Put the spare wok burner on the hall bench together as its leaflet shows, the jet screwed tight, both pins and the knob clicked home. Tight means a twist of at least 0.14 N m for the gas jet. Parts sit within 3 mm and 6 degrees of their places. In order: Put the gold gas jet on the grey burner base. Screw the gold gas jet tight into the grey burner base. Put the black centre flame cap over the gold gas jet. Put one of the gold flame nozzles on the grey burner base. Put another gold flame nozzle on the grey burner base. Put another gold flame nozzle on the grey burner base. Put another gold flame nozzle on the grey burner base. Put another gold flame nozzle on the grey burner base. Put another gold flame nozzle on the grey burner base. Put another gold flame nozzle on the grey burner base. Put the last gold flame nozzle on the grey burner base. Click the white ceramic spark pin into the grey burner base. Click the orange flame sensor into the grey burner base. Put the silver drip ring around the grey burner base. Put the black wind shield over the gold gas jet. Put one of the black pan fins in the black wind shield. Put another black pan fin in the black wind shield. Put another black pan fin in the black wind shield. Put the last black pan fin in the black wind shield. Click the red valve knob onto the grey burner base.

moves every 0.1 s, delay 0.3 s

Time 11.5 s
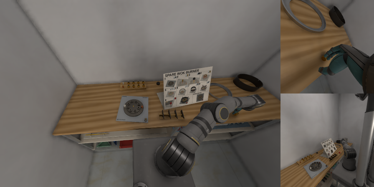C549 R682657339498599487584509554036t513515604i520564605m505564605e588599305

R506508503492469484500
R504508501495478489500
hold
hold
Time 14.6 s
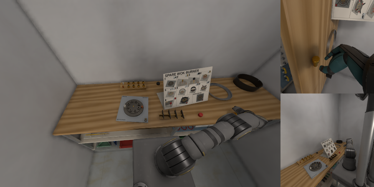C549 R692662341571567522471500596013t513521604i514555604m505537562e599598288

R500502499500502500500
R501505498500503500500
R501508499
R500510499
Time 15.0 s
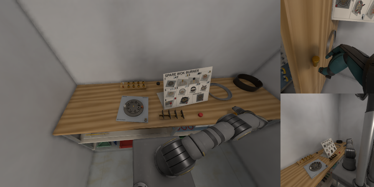C549 R692662341571567522470500595024t513514604i513564605m505537562e599598288

R500512500500501500500
R499512500
R499513501
R500511501
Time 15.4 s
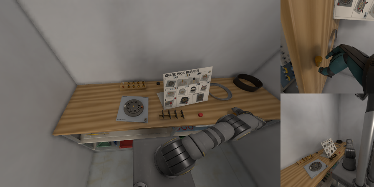C549 R692665341572567520473500596024t513514604i513564605m505537562e599599288

R500509501
hold
hold
hold
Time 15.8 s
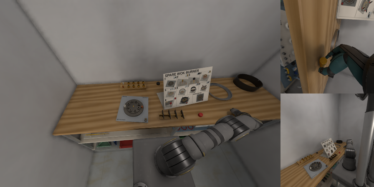C549 R692669341572567520473500596024t513514604i513564605m505537562e600602288

R499499500
hold
hold
hold
Rt500505500i500495500
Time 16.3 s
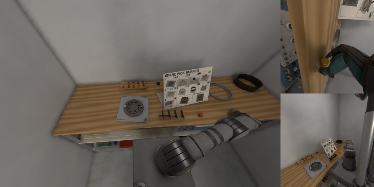C549 R692670341572567520473500596024t513514604i513564605m505537562e600603288

hold
Ri500495500
Rt500504500i500495500
Ri500495500
Rt500503500i500494500
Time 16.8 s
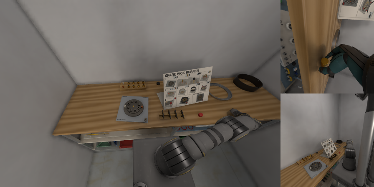C549 R692670341572567520473500596019t513517604i513560605m505537562e600603288

Rt500503500i500496500
Rt500502500i500496499
Rt501509498i502490497m500500498
Rt501515496i503484494m500500497
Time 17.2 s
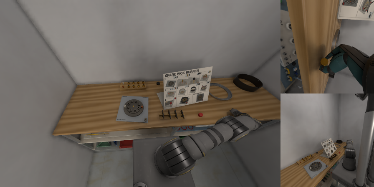C549 R692670341572567520473500596014t513520604i513556606m505537562e600603288

R499493502500503502500t502517495i503483494e496494506
R497482504499508505500t501518495i502483494m500500497
R495474507498516510500
R492474510498525516500m500500497
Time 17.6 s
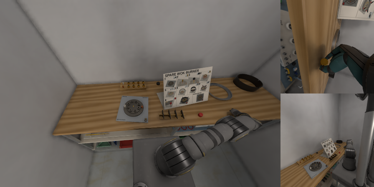C549 R692670341572567520473500596012t513521604i513554605m505537561e600603288

R492477511499533521500
R492480512501537523500
R494481510503539523500m500500498
R495482509505539522500
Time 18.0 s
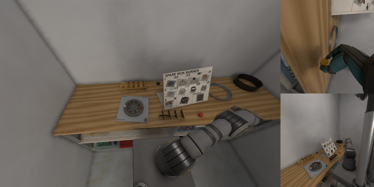C549 R691664342567574509487500599011t513522604i513553605m506537558e596596292

R496483508508539522500
R497484507510540521500m500500498
R498485505513540520500
R498486504515540519500
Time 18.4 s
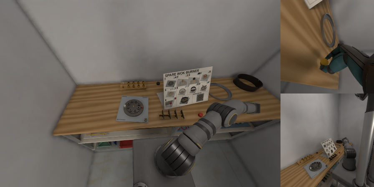C549 R688659344545588487528500596011t513522604i513553605m506537555e591595301

R498486502517539517500
R498486502519539515500
R497486502521539513500
R496485502522539511500
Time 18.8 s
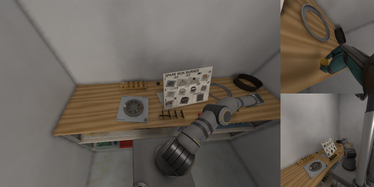C549 R687654346517598486566500575011t513522604i513553605m506537554e591600303

R495488501523539508500
R493493502523539506500e476484522
R493501502523538503500
R494509500524538500500
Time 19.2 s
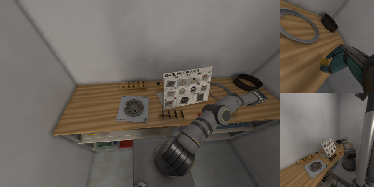C549 R685650347498600505592499540011t512522604i513553605m506537553e590599304

R495515499524538497500
R496521498523539495500
R496527498519533495500
R498533499512522496500
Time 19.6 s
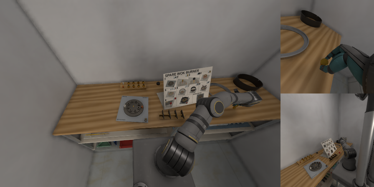C549 R683649348501595532600500498011t512522604i513553605m506537553e582594311

R499530499
R500520499502504499500
R499509500
hold
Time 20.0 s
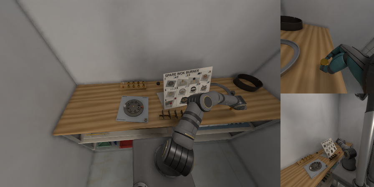C549 R683657348521585548592500461011t512522604i513553605m506537553e575597317

hold
hold
R500500500505500501500
R501501499511500502500t503518494m500501499
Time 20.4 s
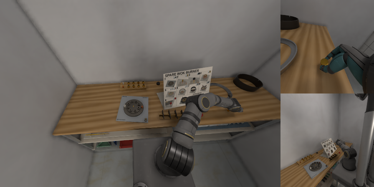C549 R683662348523584549591500458011t512522604i513553605m506537553e575600318

R501502498516500502500e515479483
R501501498516500502500
R500500499512500501500
hold
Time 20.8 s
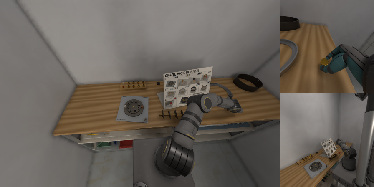C549 R683663348522581555591504458011t513522604i513554605m506538553e576598317

hold
hold
hold
hold
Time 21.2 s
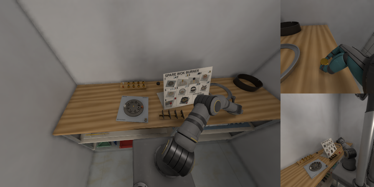C549 R683663348521573564590510459011t513523604i513554605m506538552e580593312

R500499501496500501500t501517495
R499499501492500501500
R499499501488500500500
R499498500487500500500
hold
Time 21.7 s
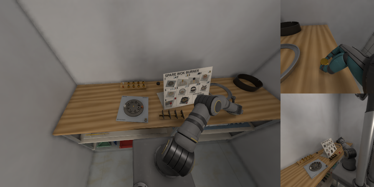C549 R683663348521574564590510459011t513522604i513554605m506538552e580593312

hold
R500499500498500499500
hold
hold
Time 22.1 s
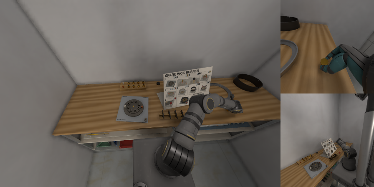C549 R683663348520581554590506458011t513522604i513554605m506538552e577598316

hold
hold
R500500500
R500503500
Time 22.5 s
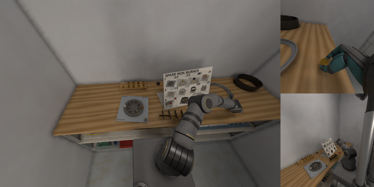C549 R683663348521582553591504458011t513522604i513554605m506538552e576598316

R500505500
R499506500
R499504500
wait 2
R500500500
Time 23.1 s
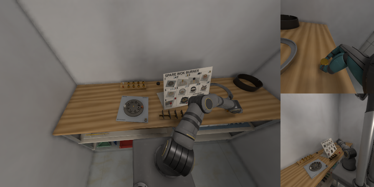C549 R683664348521582553591504458011t513522604i513554605m506538552e577599316

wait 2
Rt501513497i502487496
Rt501504499i501495499
Rt500499500i500501500
Rt500499500i500501500
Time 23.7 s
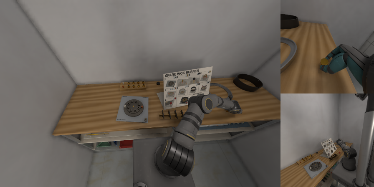C549 R683665348521582553591504458011t513522604i513554605m506538552e577599316

Rt500499500i500502500
Rt500498500i500502500
Rt500495500i500506500m500499501
Rt500493500i500508500m500499505
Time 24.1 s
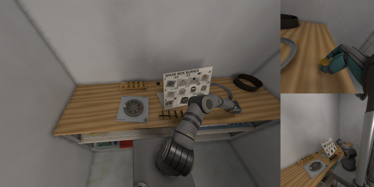C549 R683665348521582553591504458014t513520604i513556606m506538552e577599316

Rt500496500i500506500
Rm500500505
Rm500500505
hold
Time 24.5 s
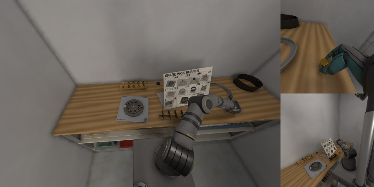C549 R683665348521582553591504458021t513516604i512561606m506537554e577599316

Rm500500503
hold
hold
hold
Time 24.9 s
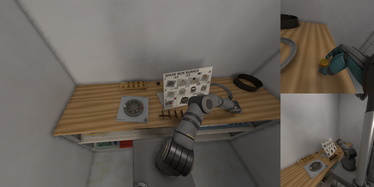C549 R683665348521582553591504458024t513514604i512564606m506537561e577599316

R500498501
R500490501
R500481501
R500474500
R500473499
R499480500
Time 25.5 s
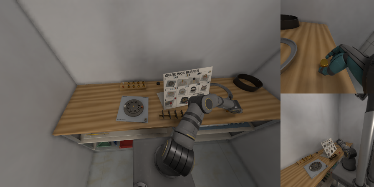C549 R683663348521582553591504458024t513514604i512564606m506537562e577599316

hold
hold
hold
hold
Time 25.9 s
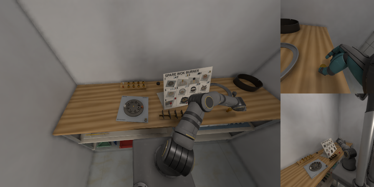C549 R683656348521582553591504458024t513514604i512564606m506537562e575595316

hold
Rt500497501i501504501m499500504
Rt500490501i503512501m499504519
Rt500482500i504520499m499519535
Rt500479499i505520498m498546537
Rt500484498i505513498m499543524
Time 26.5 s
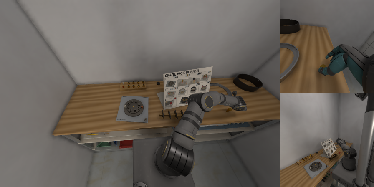C549 R683655348521582553591504458025t513514604i513565606m505537563e575595316

Rm502531506
Rm502516500
hold
R500500500498498501500t500502501i500498501m501495500
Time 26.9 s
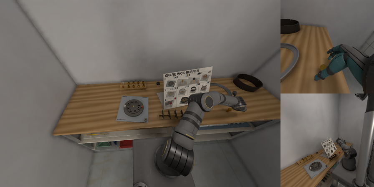C549 R683655348521582553591504458076t512492604i518588605m503574605e575595316

R501500502491488503500t500508501i500492501m500488500
R502501504483476504500t500511501i500488501m500489500
R503502505477467504500t500511501i500488500m500488500
R503502504474462503500t500509501i500490500m500488500
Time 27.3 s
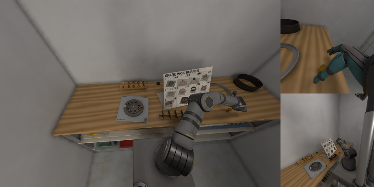C549 R683655348521582553591504458081t512490603i520589604m505587605e575595316

R502503504472461501500t500506499i500489500m500488500
R501503503472461498500t500503498i500490500m500495500
R500505503474463495500t500506499i500496500m500496500
R499507503478466493500t500510500i500497500
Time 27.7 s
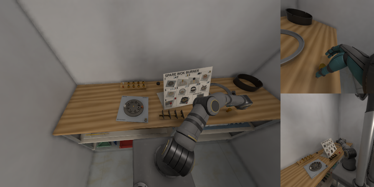C549 R683656349503593537599502487057t512503606i520574606m505571605e582597312

R499506502485476495500t501511499i500493499m500493498
R499503502492487497500t500501500i500498500m500499500
Rt500501500i500499500
Ri500502500m500503501
